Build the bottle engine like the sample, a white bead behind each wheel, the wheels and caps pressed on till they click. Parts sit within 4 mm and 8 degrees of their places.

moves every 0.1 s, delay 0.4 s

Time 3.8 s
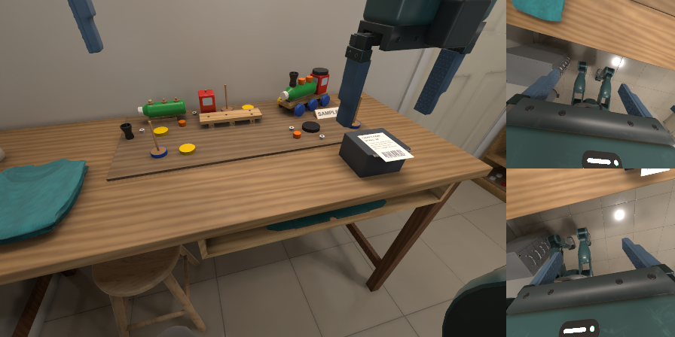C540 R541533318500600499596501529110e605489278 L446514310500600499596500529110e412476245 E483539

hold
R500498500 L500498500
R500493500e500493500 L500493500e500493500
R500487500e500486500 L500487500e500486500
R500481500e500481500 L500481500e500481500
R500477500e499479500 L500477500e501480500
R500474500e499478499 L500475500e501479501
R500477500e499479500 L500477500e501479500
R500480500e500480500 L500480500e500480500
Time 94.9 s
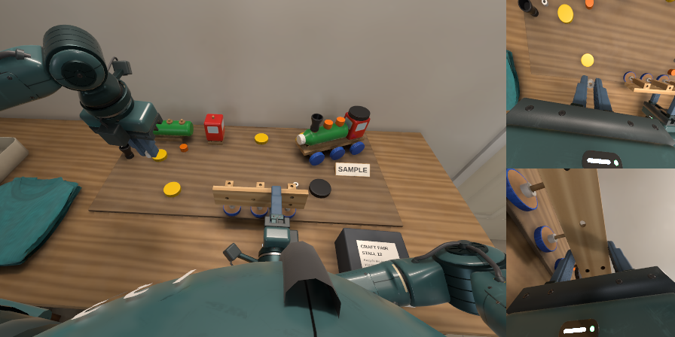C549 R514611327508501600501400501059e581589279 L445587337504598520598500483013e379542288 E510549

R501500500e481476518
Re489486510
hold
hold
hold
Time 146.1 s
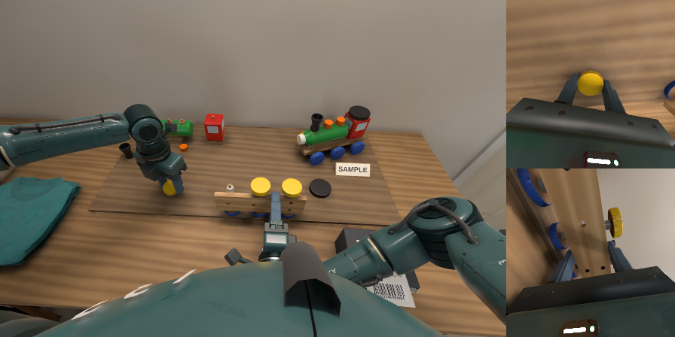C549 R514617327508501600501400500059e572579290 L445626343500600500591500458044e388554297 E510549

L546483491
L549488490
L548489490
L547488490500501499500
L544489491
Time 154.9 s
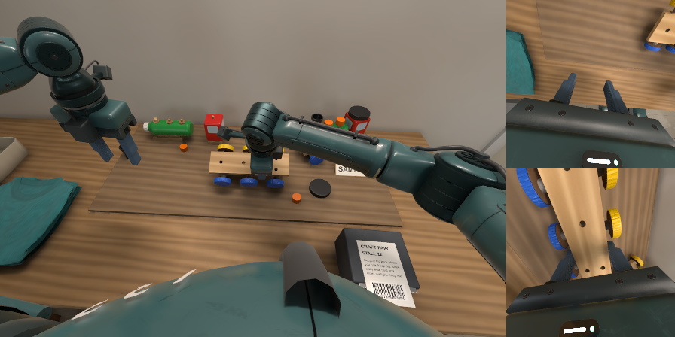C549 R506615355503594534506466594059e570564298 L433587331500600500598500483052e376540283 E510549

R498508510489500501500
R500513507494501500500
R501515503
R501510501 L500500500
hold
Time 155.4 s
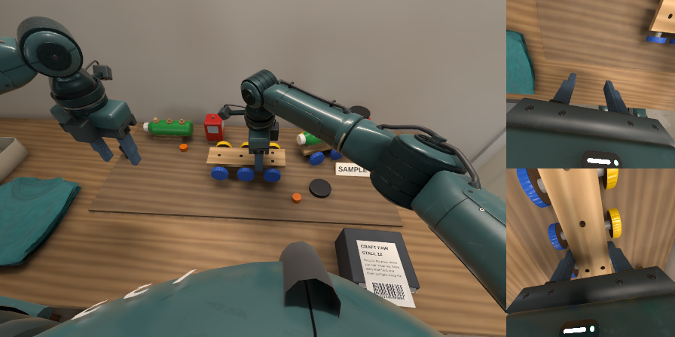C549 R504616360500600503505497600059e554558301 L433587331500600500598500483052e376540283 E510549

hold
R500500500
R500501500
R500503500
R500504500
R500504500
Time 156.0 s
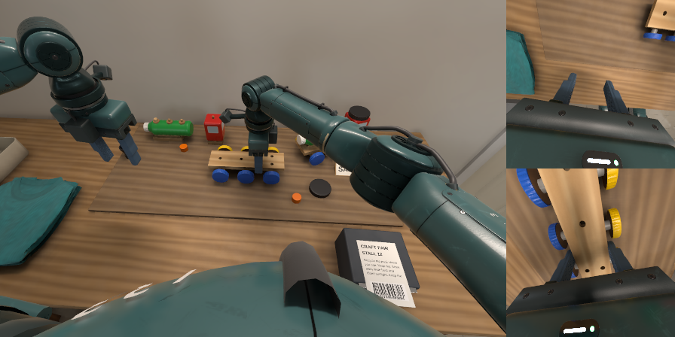C549 R504621362500600500506500600059e546558300 L433587331500600500598500483052e376540283 E510549

R499504500
R500500500500500500500
hold
hold
hold
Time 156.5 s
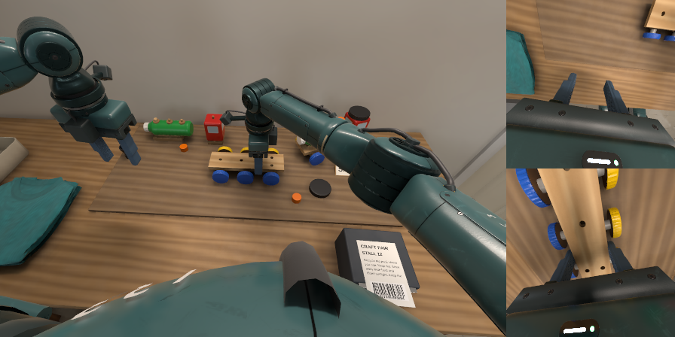C549 R504623362500600500506500600059e546559300 L433587331500600500598500483052e376540283 E510549

hold
hold
R500500500500500500510 L501500502500500500516
R500500500500500499508 L505502509
R500499500 L510505519501499500500
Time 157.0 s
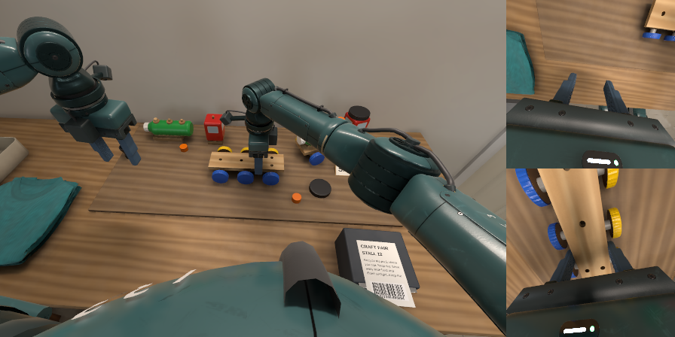C549 R504623362500600500506500600059e546559300 L433587331500600500598500483052e376540283 E510549

R500491500 L517508530502498500500
R502483500 L522509538502498500500
R508479495500504501500 L525509543502498499500
R517481490500510501500 L525510545503498499500
R525485485500514500500 L525510545503498500500
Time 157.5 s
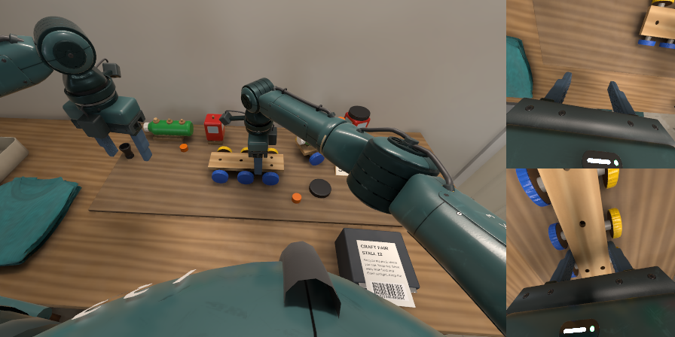C549 R504622362501600500506500600059e545559300 L436588337500600501599500484068e379541287 E510549

R530488481500517500500 L525510545503497500500e534504529
R531490480500519501500 L525510545503497500500e535501526
R532491479499519501500 L525510546504498500500
R532491479499518500500 L525510546504498499500
R531490480499518500500 L524509545503498499500
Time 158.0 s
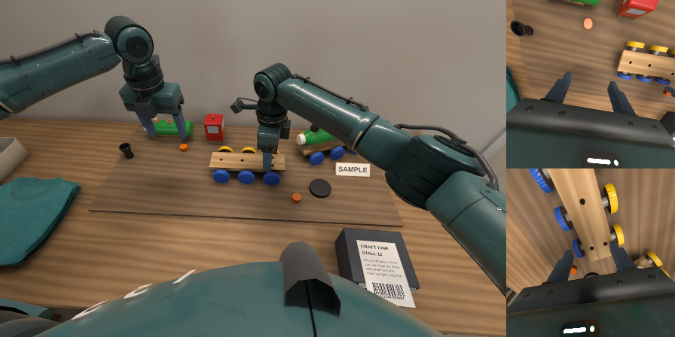C549 R513612357501600501522499598067e559559301 L449594361501600504599500488068e394545304 E510549

R532490480499519500500e535501487 L524509545503498500500
R532490480500519500500 L523509542503498500500
R533490480500519500500 L517511531503498500500
R531490480499518501500e534492484 L510511518
R531489480499518501500e533488484 L504507509
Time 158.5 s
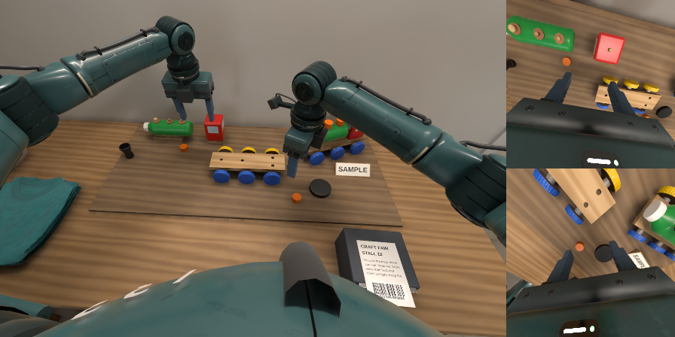C549 R530606346500600500554500584067e581563295 L462600385501600509600500492068e416547318 E510549

R532489480500519500500e533488481
R532490480500519500500e531487480
R532489480499519500500
R531489481499518501500
R532490481500518501500
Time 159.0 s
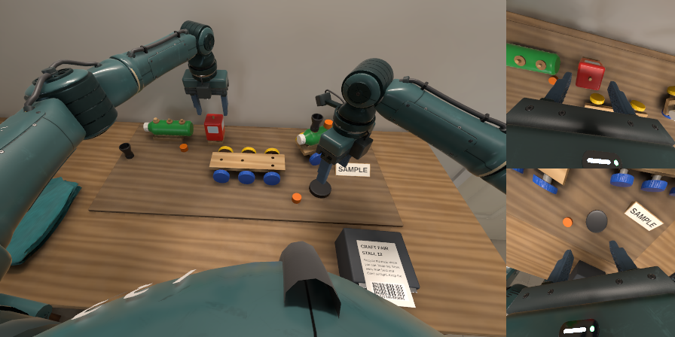C549 R547601335500600500580500560067e600560287 L469605396501599511600500494068e436547323 E510549

R533490480500519500500
R532490480499518500500
R531489481499518500500
R531490480500518500500
R532490480500518500500
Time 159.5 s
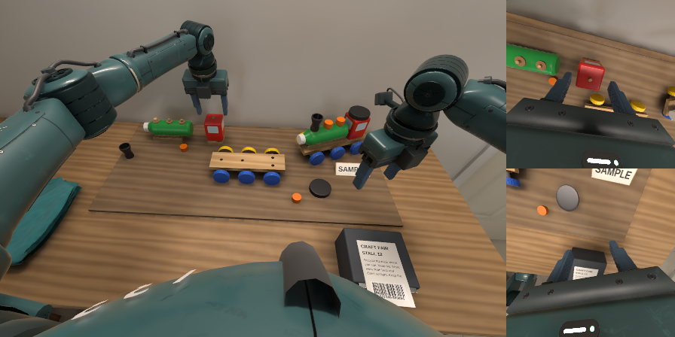C549 R565595324500600501596500528067e616556274 L469605397501599512600500494068e436547323 E510549

R530490482500517500500
R523492486499513500500
R516495490499510500500
R508498495
hold
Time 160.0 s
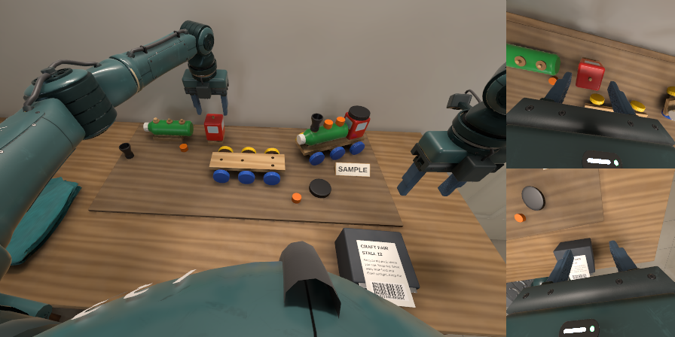C549 R582589313500600500600500495067e627552258 L469605397501599512600500494068e436547323 E510549

R500500500500500500500
hold
L500501500
L499509501
L499518501
L500524500
L500524500
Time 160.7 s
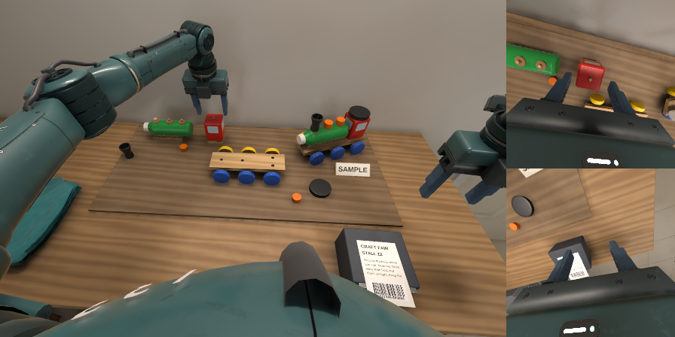C549 R588587310500600500598500482067e630550251 L469605397501599512600500494068e436547323 E510549

L500521500500499500500
L500515500
L500508500
hold
L500500500
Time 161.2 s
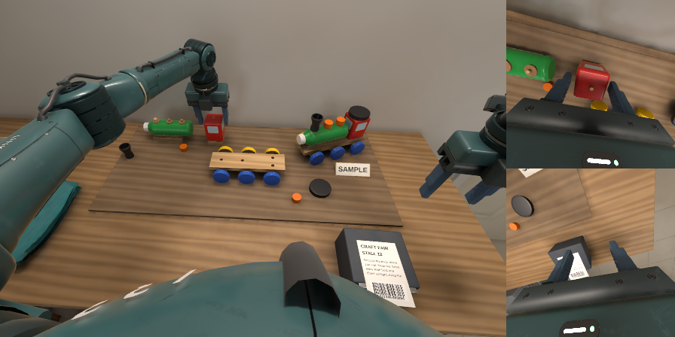C549 R588587310500600500598500483067e630550251 L469615397501599512600500494068e438552322 E510549

hold
L500500500500500500497
hold
L500500500500500500497
hold
L500500500500500500497
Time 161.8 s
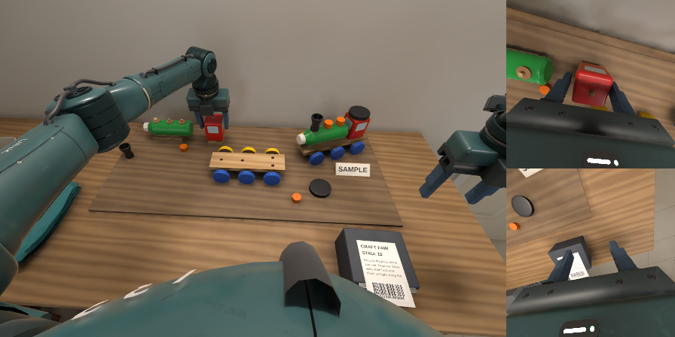C549 R588587310500600500598500483067e630550251 L469618397501599512600500495068e439554322 E510549

hold
L500500500500500500497
hold
L500500500500500500497
hold
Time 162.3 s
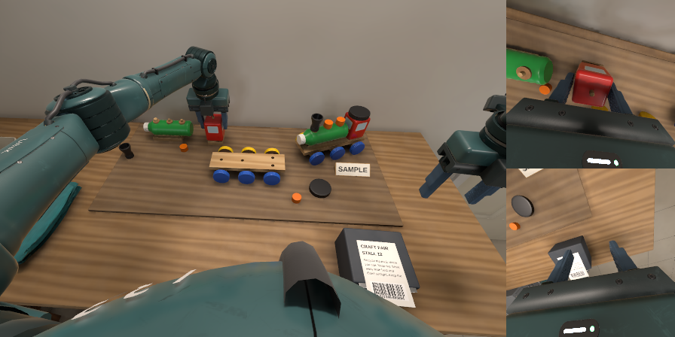C549 R588587310500600500598500483067e630550251 L469618397501599512600500495060e439554322 E510549

L500500500500500500497
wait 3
L500495500
L500490500
L500484500
L502480498e493488501
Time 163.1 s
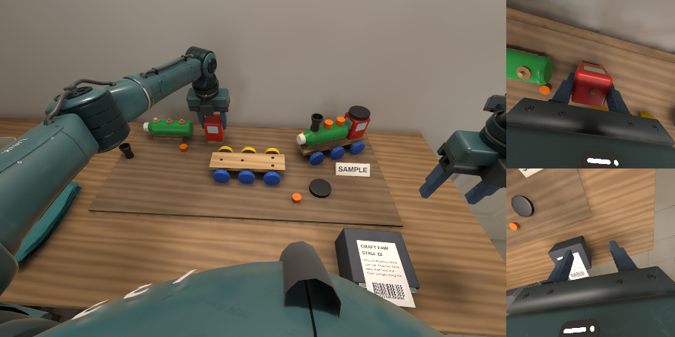C549 R588587310500600500598500483067e630550251 L469618397501599512600500495054e439554322 E510549

L511475491
L522473481
L532481472
L538490468
L541496466
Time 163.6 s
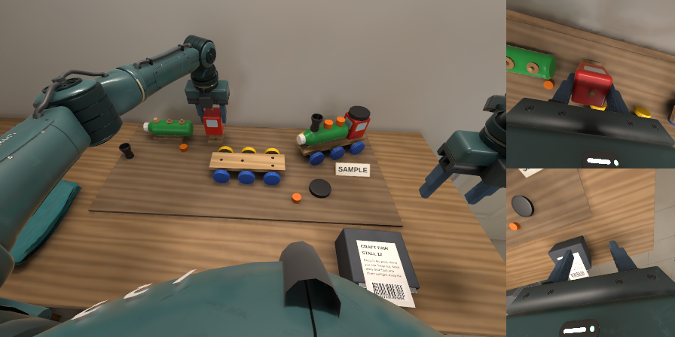C549 R588587310500600500598500483067e630550251 L469611396501599512600500495054e437551322 E510549

L541496465500501499500e504500501
L541496465
L541495465
L541496466500500500500
L538498469
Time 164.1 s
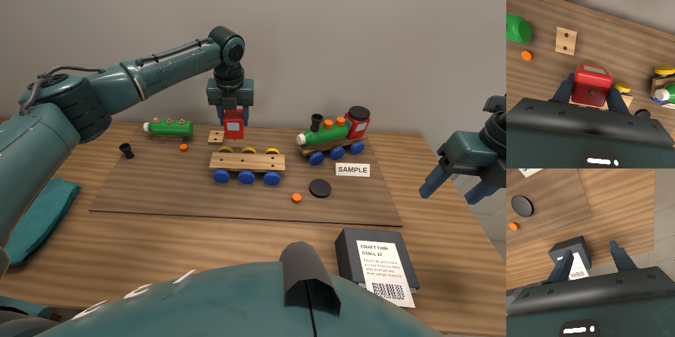C549 R588587310500600500598500483067e630550251 L488603380501599512600500495054e433549322 E510549

L526505478
R500500500 L515511487
L506509495
hold
hold
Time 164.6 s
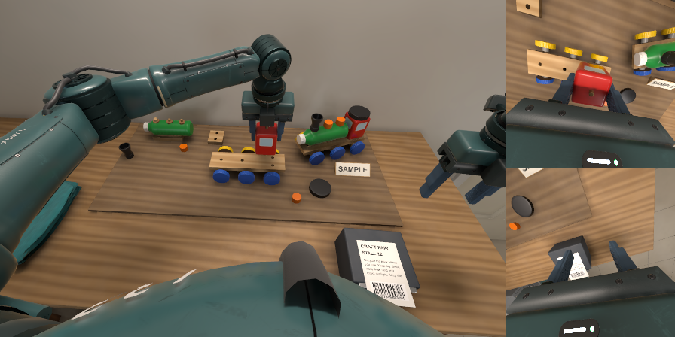C549 R588587310500600500598500483067e630550251 L510601363501599513600500494054e440549323 E510549

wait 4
L501501501
L502503502
L503504502500499500500
L503504502
L502505501
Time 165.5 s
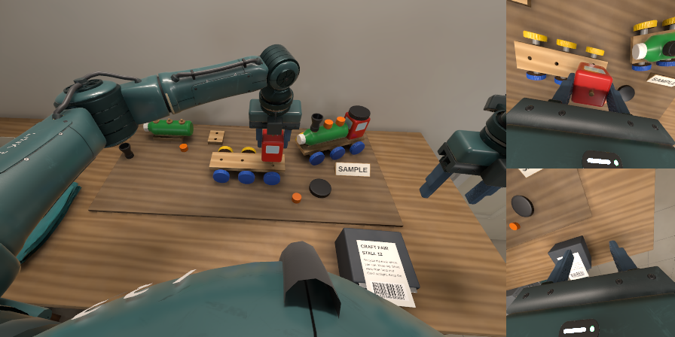C549 R588587310500600500598500483067e630550251 L512604360501599513600499494054e443551323 E510549

L501506501
L500506501
L500506500
L500506500
L500505500
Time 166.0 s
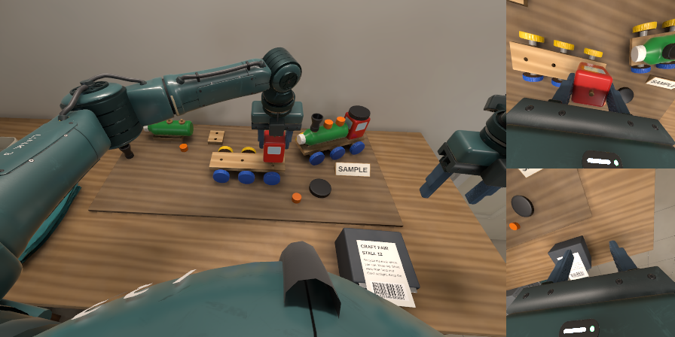C549 R588587310500600500598500483067e630550251 L513606361501599513600500495054e445552322 E510549

L500505500
L500506500
L500506500e500499500
L500505500
L500500500
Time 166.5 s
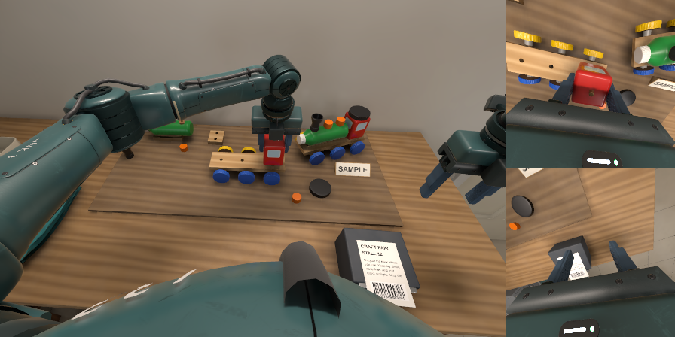C549 R588587310500600500598500483067e630550251 L513609362501599513600499495054e445554322 E510549

hold
hold
hold
hold
hold
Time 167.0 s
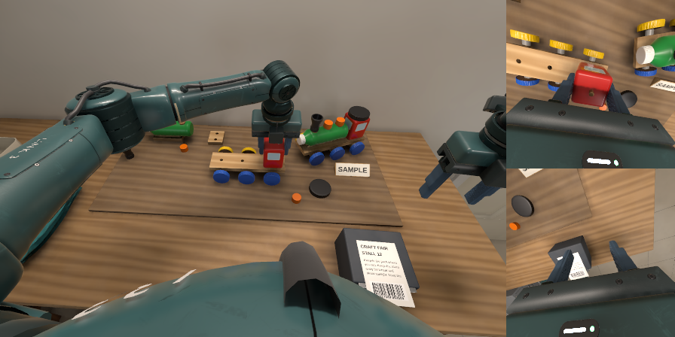C549 R588587310500600500598500483067e630550251 L513611362501599513600500495054e445554322 E510549

L500500500500500500514
hold
hold
hold
hold
L500493500
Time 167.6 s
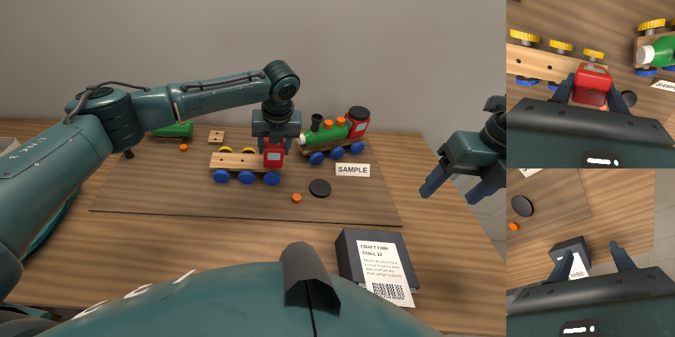C549 R588587310500600500598500483067e630550251 L513611362501599513600500495060e445554322 E510549

L500483500
L497469501
L492460503
L486467507500505501500
L481483509500512502500
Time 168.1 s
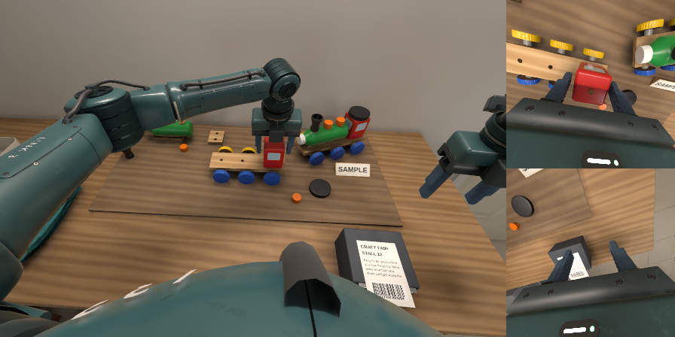C549 R588587310500600500598500483067e630550251 L513609362501599513600500495068e445553322 E510549

L475497511500516502500
L471502513500518502500
L468505515500519503500
L466506516500519503500
L466507516500518503500
